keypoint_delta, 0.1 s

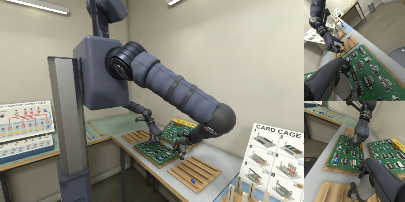R 147 467 728, -22 97 -8, -36 0 93, 16, tips 17 25 107, 17 69 108, 6 44 75, -10 40 66, -21 39 60. L 15 463 877, 0 100 0, -61 0 79, 15, tips 17 -26 107, 17 -66 108, 6 -45 63, -10 -43 56, -22 -42 51. Base. Camera 506, 0 18 98, 100 0 0

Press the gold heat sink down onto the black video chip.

R532503445482496495485496505t500500500i500499499m499500499r500500500l500500499 L512502458509500488491500512t500494497i501507497m500500500r500500500l500500500 B500500500
